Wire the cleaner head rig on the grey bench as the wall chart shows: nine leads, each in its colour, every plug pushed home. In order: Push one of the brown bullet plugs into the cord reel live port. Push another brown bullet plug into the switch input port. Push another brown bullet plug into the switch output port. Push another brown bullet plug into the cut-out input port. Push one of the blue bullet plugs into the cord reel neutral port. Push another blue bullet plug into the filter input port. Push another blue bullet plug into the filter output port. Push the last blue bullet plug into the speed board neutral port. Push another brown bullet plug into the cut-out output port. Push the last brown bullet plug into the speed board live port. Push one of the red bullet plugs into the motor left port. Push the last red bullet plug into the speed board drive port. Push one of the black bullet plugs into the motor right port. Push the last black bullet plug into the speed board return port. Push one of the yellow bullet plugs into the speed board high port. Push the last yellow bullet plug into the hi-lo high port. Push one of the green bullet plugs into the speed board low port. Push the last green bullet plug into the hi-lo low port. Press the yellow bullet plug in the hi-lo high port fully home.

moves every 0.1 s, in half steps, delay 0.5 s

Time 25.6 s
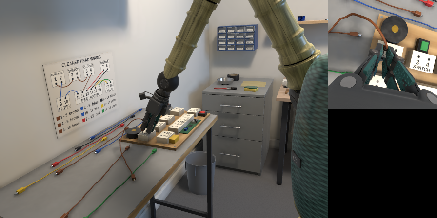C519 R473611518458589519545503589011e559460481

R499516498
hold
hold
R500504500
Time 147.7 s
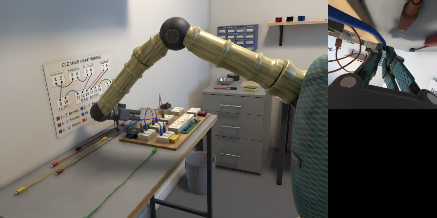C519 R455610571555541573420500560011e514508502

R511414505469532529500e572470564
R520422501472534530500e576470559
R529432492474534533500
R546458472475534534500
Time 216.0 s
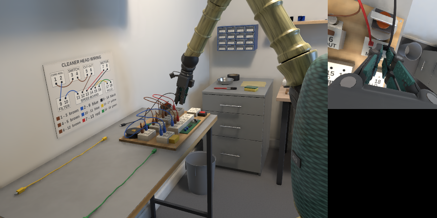C519 R513607599475595518545495589011e573464521

R500516500498500501500
R500514497
R499516498
R499520498
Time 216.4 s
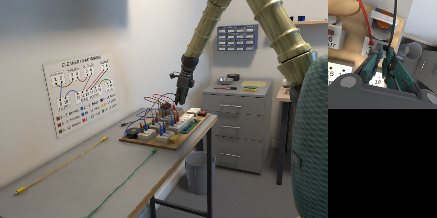C519 R513609599475595517545496589011e573465523

R500524500
R500520500
hold
hold
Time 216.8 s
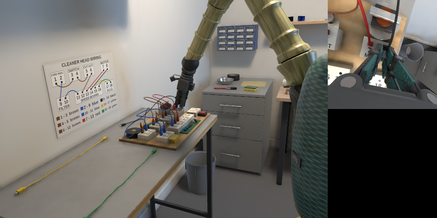C519 R513612599474595517545497589011e573466526

R500506500
R500496500
hold
hold
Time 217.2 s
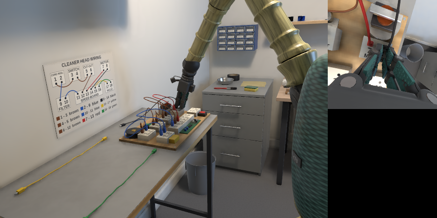C519 R513613599473595517545497589011e574466527

hold
R500498500500500500514
R500498500500500500510
hold
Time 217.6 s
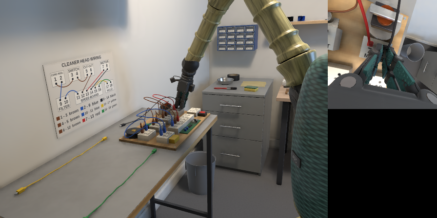C519 R513613599475595516545497589011e573466526

hold
hold
hold
hold
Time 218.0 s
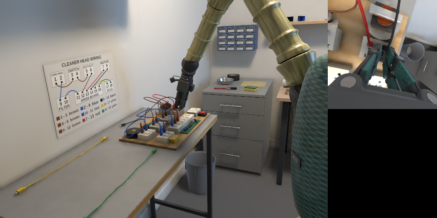C519 R512613599475595516545497589023e573466526

R508478494e504488478
R515450490500500500509
R518420487500504497500
R518404487497510492500
R508418490487522482500
R495438493482536474500
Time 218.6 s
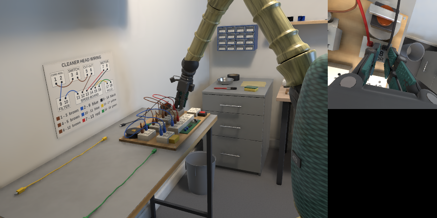C519 R513612599475595516545497589021e573465524

R488456496477542470500
R489462498473542472500
R492464499472542474500
R489466498470542475500
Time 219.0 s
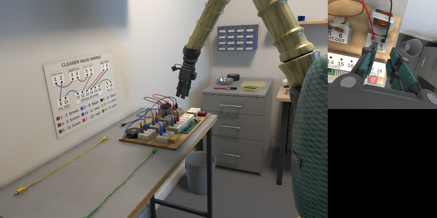C519 R517593596482597514553497585030e570460507

R486468500468542479500
R488468504466542483500
R493466505465540485500e480536563
R492466506464540486500
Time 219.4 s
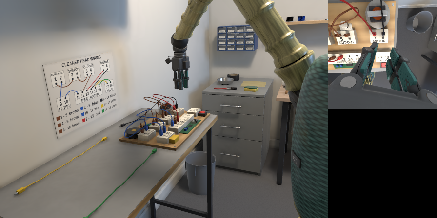C519 R515584596504600497576498565030e551468499

R492468506463542489500
R496470508461542493500
R497470510462544498500
R491472509466546500500
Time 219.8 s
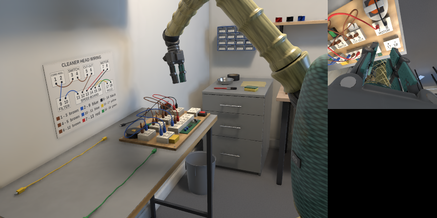C519 R512576596513595470592499539030e544476508

R482480505477548502500e535500546
R472490505487552502500e541486527
R466496504494556502500e526484506
R463500506498556501500
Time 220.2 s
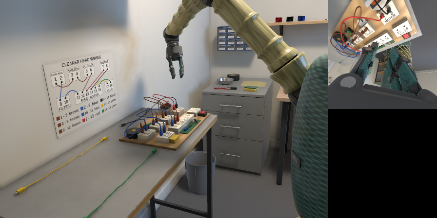C519 R511569598504582443600500508030e547481524

R463504506500552500500
R467506506500548500500
R476506504501540502500
R481506504501532502500e491494477
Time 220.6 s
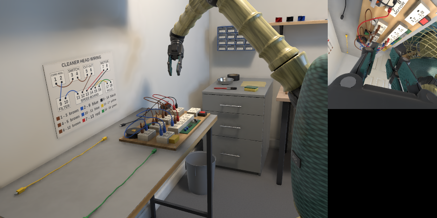C519 R505566599480574436595500469030e553480530

R483504500500524500500
R486504500500518500500
hold
hold
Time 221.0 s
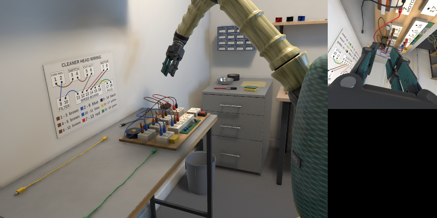C519 R498568601459574447579500439030e553477525

hold
R499500498
hold
hold
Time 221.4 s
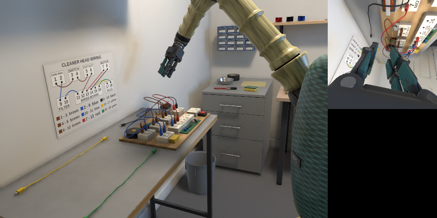C519 R495569601452574453570500429030e551477522

R483500490497500502500
R461502479495500506500
R441504468491498509500e488508501
R429504462491498511500e485512503
R420506459488498514500e486514508
R417506458486498515500e486518515
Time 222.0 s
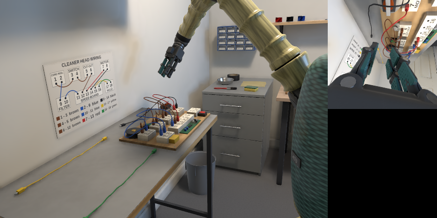C519 R495569601452574453570500429030e551477522

R414510458486496515500e484522516
R415516455486496515500e480526517
R417528455486498515500e478532521
R422542459486498515500e475540527
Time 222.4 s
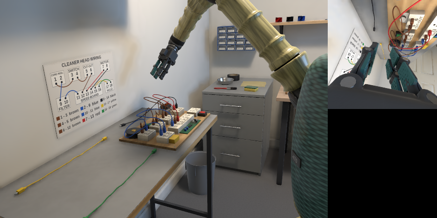C519 R481570594448567447571500430030e548479523

R431558465486498515500e474548536
R442572473485498513500e473556541
R455584478485498513500e473564548
R467592484486498515500e476570549
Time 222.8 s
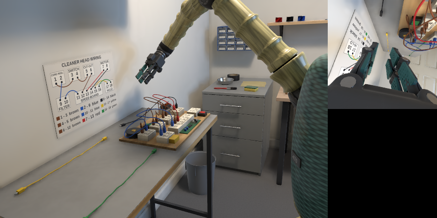C519 R462573584443555439573500432030e544485526

R478596489489500512500e476570546
R483592490491502509500e478566538
R486578488e478554525
R488566486498500501500e480546514
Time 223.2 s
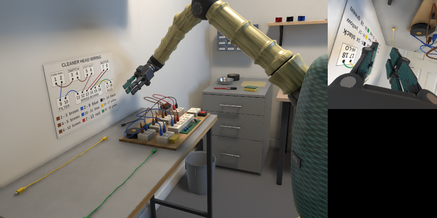C519 R447587577440542432575499434030e537498535

R489546488e483534507
R493532490e487522502
R495516493e493510500
Re497504500
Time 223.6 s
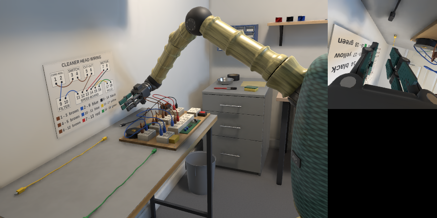C519 R442607575438531428575500434030e532512543

hold
hold
R502510499500502500493
R503522500500504500500
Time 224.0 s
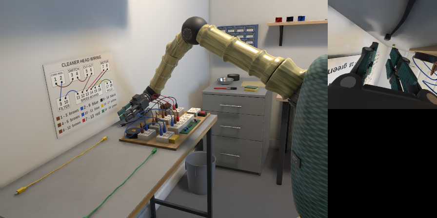C519 R440617573438531428575500434030e529517544

R501524502500504500500
R501518502
R502508499
hold
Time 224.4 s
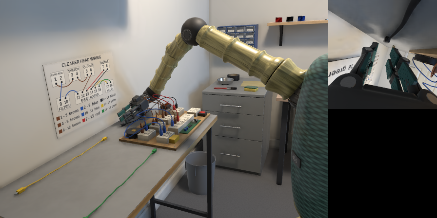C519 R440618572437531429575500434027e529518544

hold
R502504499502500499490
R502504499502500499490
R502504499500500500490
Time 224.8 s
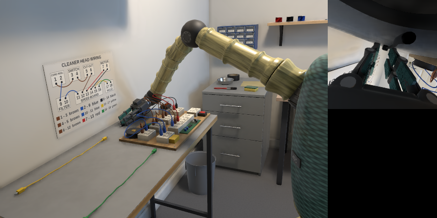C519 R440622573436531430574500433023e529520545

R498504501500500500487
hold
hold
R500504500
hold
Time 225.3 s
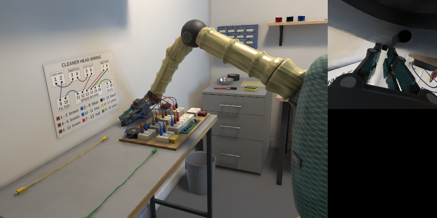C519 R440622573436531430574500433013e529520545

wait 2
Re514496512
Re527494528
Re530496533
R500490500503500498500e533482523
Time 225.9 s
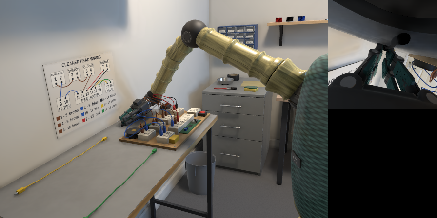C519 R440622573436530429574500433011e529520545

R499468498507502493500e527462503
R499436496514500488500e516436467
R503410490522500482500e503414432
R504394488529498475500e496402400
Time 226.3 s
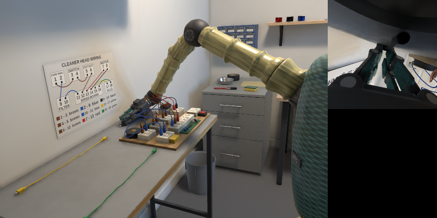C519 R440622573436530430574500433011e534519550

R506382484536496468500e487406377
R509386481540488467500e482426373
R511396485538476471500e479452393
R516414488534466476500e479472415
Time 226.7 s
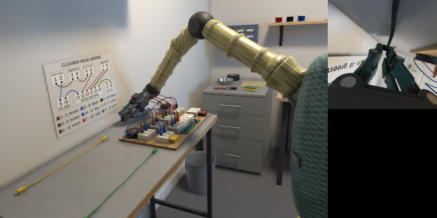C519 R440610573438542434573500432012e538506544

R524426486534462479500
R533428477535460480500
R543430474536460482500
R555444478537460486500
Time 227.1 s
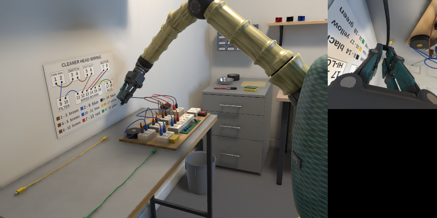C519 R442586569457571445579502439011e535489519

R565464478536460489500e512464406
R577480478538460491500
R585494475539460492500
R590502476539462497500
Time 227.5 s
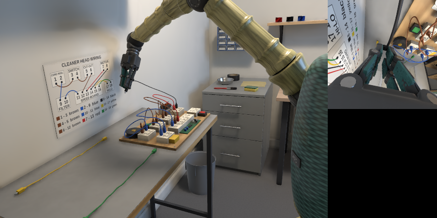C519 R450570566482589458594503465011e534483502

R594506478539462500500
R594506478540460501500e555462393
R594506480539460504500e564464396
R597506481537460508500e581460416
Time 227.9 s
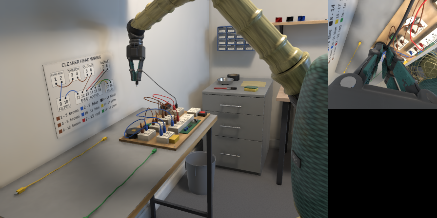C519 R466565561496598482600503495011e539474481

R602508482531458510500e602450443
R605512485523454508500e609450477
R602520489512450506500e615448522
R581544494504448502500e605452576
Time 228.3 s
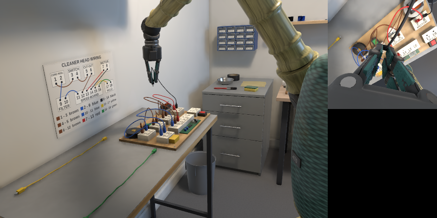C519 R486567557494599510597504525011e553464459

R550576502500446500500
R522600507499450498500
R509604509499456498500
R505594504500466500500
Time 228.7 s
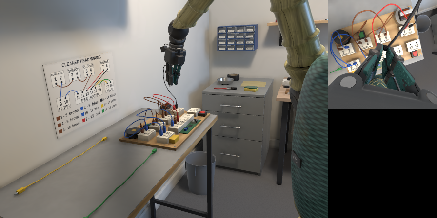C519 R508570554480595523582503557011e577453455

R504580502501480502500
R504562502500490500500
R503546500
R502528499
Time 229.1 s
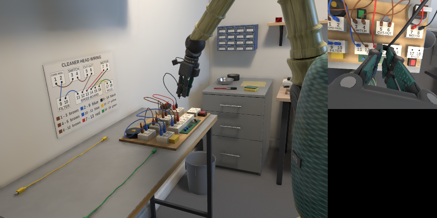C519 R515590555474596513554503584011e588449486

R500510497
hold
R499498498
hold
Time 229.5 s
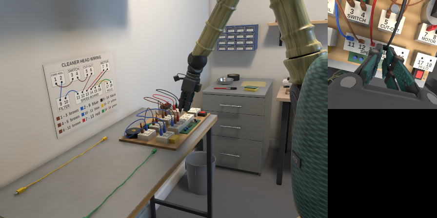C519 R516605555472595510545503589011e586453503

hold
R500512500504500499500
R501522502506500498500
R500520500
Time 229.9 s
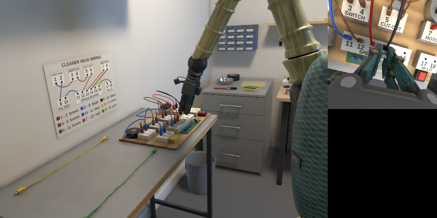C519 R516606555472595511546503589011e585453504

R502514499
R502514499
R500518500
R500522500
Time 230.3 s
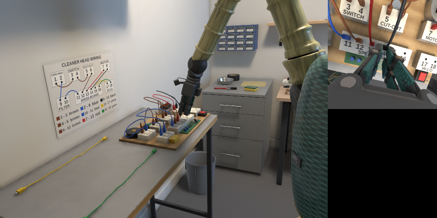C519 R516609555473595513546501589011e583454504

R500524500
hold
hold
R500506500
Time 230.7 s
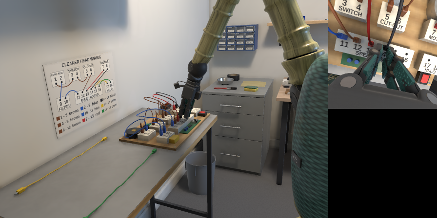C519 R516612555472595514546501589011e581455507

R500498500
R500496500
hold
hold
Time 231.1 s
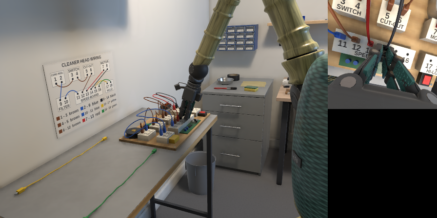C519 R516613556471595514546501589011e582456509

R499498498501500502514
R499500498501500502510
hold
hold
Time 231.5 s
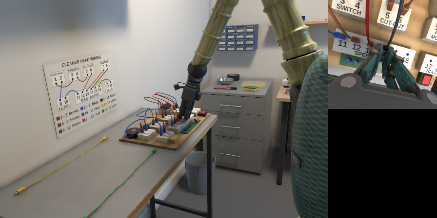C519 R516613556473595513546501589011e581456507

hold
hold
hold
R508478497
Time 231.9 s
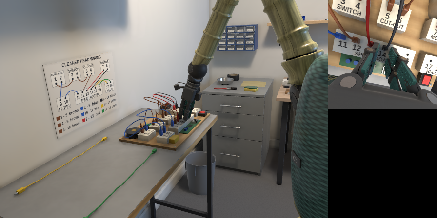C519 R516613556472595514546501589021e581456508

R514452492499498498509
R519426489
R518408490499496496500e545470415
R512390496496486488500e533474401
R503378500492476481500e507484395
R484382499492468474500e477498411
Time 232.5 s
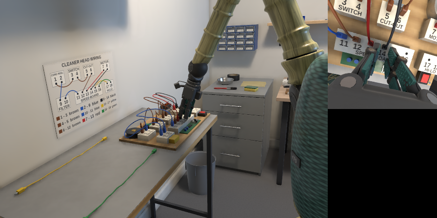C519 R517608555473595513545501589026e585453503

R461400490491460470500e458508444
R430436476493458466500
R402470461495460465500
R386490448499462467500
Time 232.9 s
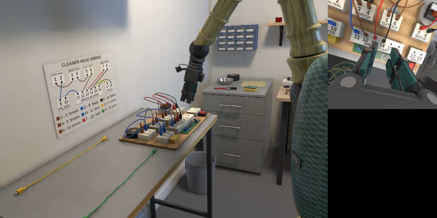C519 R520584554479597508536500593030e592448483

R382496446500460468500
R383496445501460470500e391552481
R380498445504462470500
R378500441508462470500
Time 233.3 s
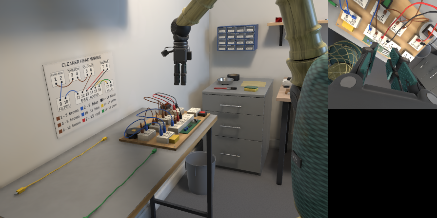C519 R507569549502600500507500600030e578451474

R378500441509462471500
R381502442507460478500
R381510442507460485500e424564475
R388530445504460492500e431562475
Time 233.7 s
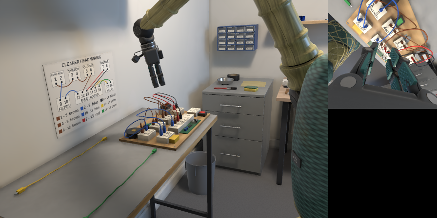C519 R481567537525597506477500597030e556462469

R390552445502458499500
R401572453500458500500
R411582457498460501500
R419582461500464503500
